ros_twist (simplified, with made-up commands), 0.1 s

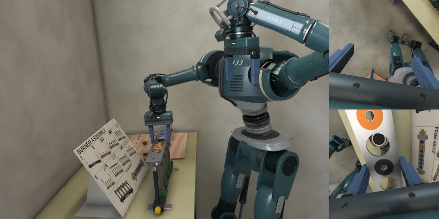R 434 -48 201, 0 -1 -100, 87 -50 0, 56. L 290 309 475, 1 0 -100, 0 -100 0, 110. Base. Camera 842 1045 615, -36 -90 -24, -92 39 -8

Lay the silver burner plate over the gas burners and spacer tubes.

right_twist: {linear: {x: 0.009, y: 0.003, z: -0.011}, angular: {x: 0.00, y: 0.00, z: 0.00}}
right_gripper: {position: 0.046}
left_twist: {linear: {x: 0.000, y: 0.000, z: 0.000}, angular: {x: 0.00, y: 0.00, z: 0.00}}
left_gripper: {position: 0.110}
cmd_vel: {linear: {x: 0.000, y: 0.000}, angular: {z: 0.00}}
